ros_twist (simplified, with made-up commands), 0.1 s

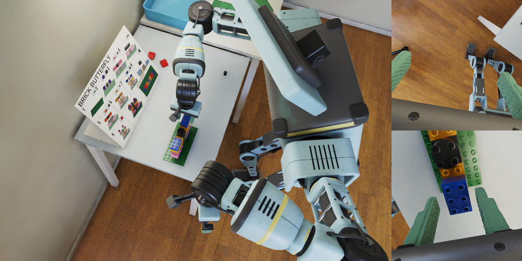R 426 -71 881, 0 0 -100, 94 -35 0, 46. L 386 355 1176, 0 0 -100, 0 -100 0, 110. Base. Camera 458 553 2023, -6 -45 -89, -100 2 5

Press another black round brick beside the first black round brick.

right_twist: {linear: {x: -0.076, y: -0.218, z: 0.047}, angular: {x: 0.11, y: 0.00, z: 0.10}}
right_gripper: {position: 0.033}
left_twist: {linear: {x: 0.000, y: 0.000, z: 0.000}, angular: {x: 0.00, y: 0.00, z: 0.00}}
left_gripper: {position: 0.110}
cmd_vel: {linear: {x: 0.000, y: 0.000}, angular: {z: 0.00}}
